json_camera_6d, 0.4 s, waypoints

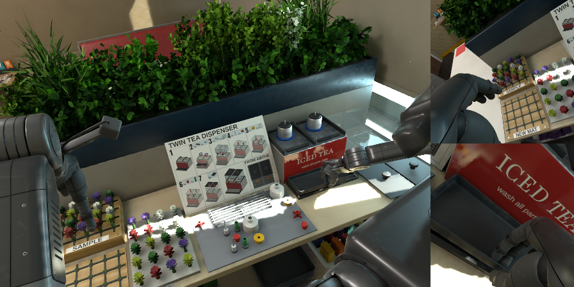R 459 159 1160, 12 81 57, -32 -51 80, 9, tips 15 34 125, 24 58 126, 6 60 126, -10 40 66, -21 39 59. L -240 111 526, 13 82 57, 51 44 -74, 96, tips 15 12 123, 21 -106 124, 4 -106 125, -13 -107 122, -28 -104 102. Base. Camera 1670, -13 -82 -56
{"right": {"position": [0.459, 0.159, 1.160], "rotation": [-0.941, 0.279, -0.193, -0.316, -0.513, 0.798], "gripper": 0.009, "thumb": [0.015, 0.034, 0.125], "index": [0.024, 0.058, 0.126], "middle": [0.006, 0.060, 0.126], "ring": [-0.010, 0.040, 0.066], "little": [-0.021, 0.039, 0.059]}, "left": {"position": [-0.240, 0.111, 0.526], "rotation": [0.852, -0.382, 0.358, 0.508, 0.436, -0.743], "gripper": 0.096, "thumb": [0.015, 0.012, 0.123], "index": [0.021, -0.106, 0.124], "middle": [0.004, -0.106, 0.125], "ring": [-0.013, -0.107, 0.122], "little": [-0.028, -0.104, 0.102]}, "base": [0.000, 0.000, 0.000]}

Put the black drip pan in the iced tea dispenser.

{"right": {"position": [0.459, 0.157, 1.160], "rotation": [-0.940, 0.280, -0.193, -0.316, -0.512, 0.799], "gripper": 0.000, "thumb": [0.015, 0.041, 0.125], "index": [0.024, 0.050, 0.126], "middle": [0.006, 0.052, 0.126], "ring": [-0.010, 0.040, 0.066], "little": [-0.021, 0.039, 0.059]}, "left": {"position": [-0.240, 0.111, 0.526], "rotation": [0.852, -0.382, 0.358, 0.508, 0.436, -0.743], "gripper": 0.096, "thumb": [0.015, 0.012, 0.123], "index": [0.021, -0.106, 0.124], "middle": [0.004, -0.106, 0.125], "ring": [-0.013, -0.107, 0.122], "little": [-0.028, -0.104, 0.102]}, "base": [0.000, 0.000, 0.000]}
